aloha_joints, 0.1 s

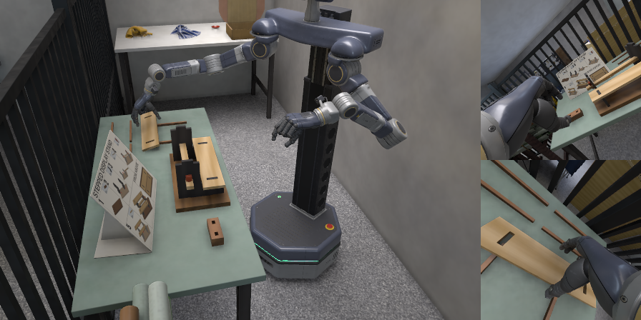R joints 69 65 -72 59 53 -67 18, 526 -545 66, -18 11 -98, 85 -49 -21, 92, tips 15 -7 124, 24 100 125, 6 100 125, -10 40 66, -21 39 60. L joints 88 52 -69 117 80 -55 -18, 481 250 271, 47 -27 -84, -72 43 -54, 25, tips 15 -19 124, 15 -75 125, 7 -44 74, -10 -40 66, -21 -39 59. Torso joints 566. Base. Camera 1350 951 916, -58 -60 -55, -72 69 0
[1.538, 0.906, -1.208, 2.051, 1.392, -0.953, -0.311, 0.26, 0.015, -0.019, 0.124, 0.015, -0.075, 0.125, 0.007, -0.044, 0.074, -0.010, -0.040, 0.066, -0.021, -0.039, 0.059, 1.196, 1.141, -1.258, 1.026, 0.923, -1.170, 0.306, 0.96, 0.015, -0.007, 0.124, 0.024, 0.100, 0.125, 0.006, 0.100, 0.125, -0.010, 0.040, 0.066, -0.021, 0.039, 0.060, 0.566, 0.000, 0.000, 0.000]

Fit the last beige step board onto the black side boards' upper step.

[1.538, 0.906, -1.207, 2.050, 1.392, -0.953, -0.311, 0.26, 0.015, -0.019, 0.124, 0.015, -0.075, 0.125, 0.007, -0.044, 0.075, -0.010, -0.040, 0.066, -0.022, -0.039, 0.059, 1.189, 1.141, -1.256, 1.012, 0.920, -1.166, 0.310, 0.95, 0.015, -0.007, 0.125, 0.024, 0.100, 0.125, 0.006, 0.100, 0.125, -0.010, 0.040, 0.066, -0.021, 0.039, 0.060, 0.566, 0.000, 0.000, 0.000]
